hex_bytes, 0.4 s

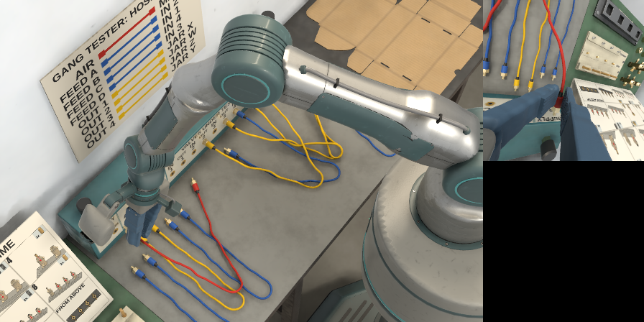R -265 1345 595, -23 92 -30, -58 -38 -72, 10. Camera 1502, -3 87 50, 100 3 0

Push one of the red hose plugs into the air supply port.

6577FEBDC79F7F382BFF6
